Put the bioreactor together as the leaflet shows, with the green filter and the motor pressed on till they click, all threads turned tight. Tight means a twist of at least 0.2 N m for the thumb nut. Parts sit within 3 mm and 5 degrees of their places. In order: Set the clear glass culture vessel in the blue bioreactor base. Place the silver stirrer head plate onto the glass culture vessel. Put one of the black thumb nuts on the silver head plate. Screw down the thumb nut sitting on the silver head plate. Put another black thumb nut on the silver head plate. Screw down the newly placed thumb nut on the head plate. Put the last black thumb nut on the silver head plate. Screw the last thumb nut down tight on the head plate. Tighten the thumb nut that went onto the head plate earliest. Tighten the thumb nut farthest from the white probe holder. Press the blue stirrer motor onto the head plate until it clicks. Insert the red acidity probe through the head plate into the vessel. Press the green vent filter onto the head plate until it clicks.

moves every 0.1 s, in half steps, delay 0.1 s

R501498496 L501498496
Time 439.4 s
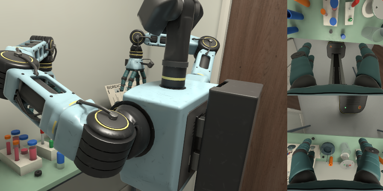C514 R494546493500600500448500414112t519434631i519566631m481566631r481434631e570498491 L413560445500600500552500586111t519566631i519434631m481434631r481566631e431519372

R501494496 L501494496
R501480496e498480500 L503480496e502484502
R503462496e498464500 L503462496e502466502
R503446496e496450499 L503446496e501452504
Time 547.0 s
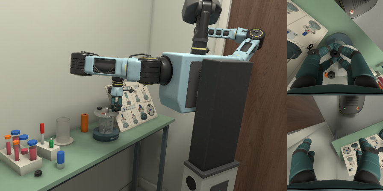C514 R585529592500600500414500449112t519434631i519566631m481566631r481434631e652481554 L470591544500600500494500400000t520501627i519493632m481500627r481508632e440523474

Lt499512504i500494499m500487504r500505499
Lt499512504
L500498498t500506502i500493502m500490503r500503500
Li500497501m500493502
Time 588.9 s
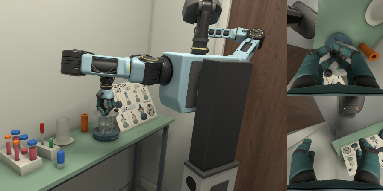C514 R585529592500600500414500449112t519434631i519566631m481566631r481434631e651480554 L457591525500600500409500541000t519501628i519495630m481497629r481503630e439520452

L500498498500632500500
L500498498500632500500i500546453
L500498498500632500500t499472477i500546452
L500498498502634500500m500543454
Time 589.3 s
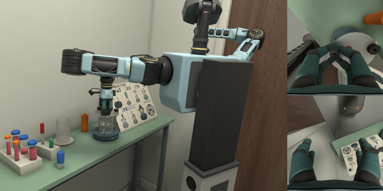C514 R585529592500600500414500449112t519434631i519566631m481566631r481434631e651480554 L458591525500600499469501595000t520500627i519493631m481498629r481504631e439519453

L500498498502634500500m500542455
L498498498500632500500e500496500
L498498498500632500500i500547451r500455451
L498498498500632500500
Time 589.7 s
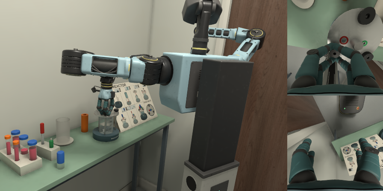C514 R585529592500600500414500449112t519434631i519566631m481566631r481434631e651480554 L458591525500600500550500587000t519500627i519493631m481498629r481504631e439519452

L498498498500632500500
L498498500500634500500e500492500
L498498500500634500500r500454450
L498498500500632500500
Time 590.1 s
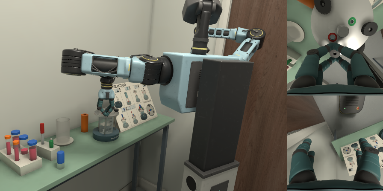C514 R585529592500600500414500449112t519434631i519566631m481566631r481434631e651480554 L458591525500600500598500521000t519500627i519493631m481497629r481505632e439519452

L498498500500632500500
L498498500500632500500r500453449
L498498500500634500500
L500498500500634500500e500494500
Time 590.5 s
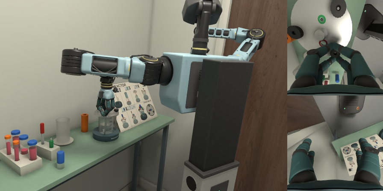C514 R585529592500600500414500449112t519434631i519566631m481566631r481434631e651480554 L458591525500600500581500442000t519500627i519493631m481498629r481506632e439519452

L500498500500632500500t499472478i500547452m500542456r500454450
L500498500500632500500t499480486i500540467m500534471r500461466
L500498500500624500500t499498498i500517489m500511492r500484489
L500498500500586500500t499511503i500497499m500492501r500505498
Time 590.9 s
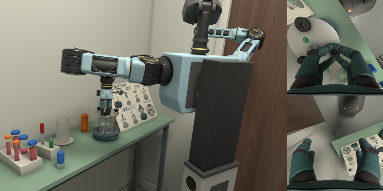C514 R585529592500600500414500449112t519434631i519566631m481566631r481434631e651481554 L458591525500600500512500401000t519501628i519493631m481497629r481506632e439519453

L500498498500544500500t500513504i500493500m500489502r500507499
L498498498t500512503i500490502
Lt500508502
Lt500503501i500497501
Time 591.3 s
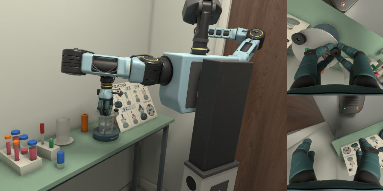C514 R585529592500600500414500449112t519434631i519566631m481566631r481434631e651481554 L457591525500600500483500402009t519513631i519488631m481488631r481512631e439519452

L502500498500490500500t499500500
L502498498500452500500t500499500
L502498498500410500500e500496502
L500498498500380500500t500499500
